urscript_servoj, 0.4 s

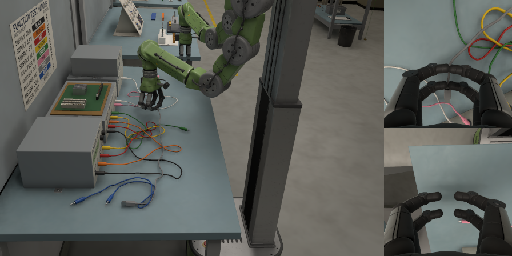R joints 64 -18 57 67 130 135 -25, 253 -545 86, 0 0 -100, -1 100 0, 20, tips 19 -18 131, 18 18 131, -18 18 130, -18 -18 131. L joints -34 7 12 88 124 143 32, 408 -26 42, -6 4 -100, 59 81 0, 0, tips 18 7 130, 18 -4 131, -18 -8 131, -18 8 130. Torso joints 818. Base. Camera 354 1445 781, -7 -87 -49, -100 5 5
servoj([1.1086, -0.3082, 0.9949, 1.1701, 2.2608, 2.3566, -0.4282]) # right
rq_move(214) # right
set_thumb([0.019, -0.018, 0.131]) # right
set_index([0.018, 0.018, 0.131]) # right
set_middle([-0.018, 0.018, 0.130]) # right
set_ring([-0.018, -0.018, 0.131]) # right
servoj([-0.5963, 0.1243, 0.2063, 1.5312, 2.1587, 2.5015, 0.5513]) # left
rq_move(255) # left
set_thumb([0.018, 0.007, 0.130]) # left
set_index([0.018, -0.004, 0.131]) # left
set_middle([-0.018, -0.008, 0.131]) # left
set_ring([-0.018, 0.008, 0.130]) # left
set_torso([0.818])
set_base([0.000, 0.000, 0.0000])

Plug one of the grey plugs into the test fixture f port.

set_index([0.018, 0.019, 0.131]) # right
set_ring([-0.018, -0.019, 0.131]) # right
servoj([-0.5074, 0.3895, 0.0796, 1.3155, 2.2602, 2.4370, 1.1264]) # left
rq_move(254) # left
set_thumb([0.018, -0.001, 0.125]) # left
set_index([0.018, 0.009, 0.122]) # left
set_middle([-0.018, 0.005, 0.123]) # left
set_ring([-0.018, -0.005, 0.123]) # left
set_base([0.000, 0.000, 0.0001])
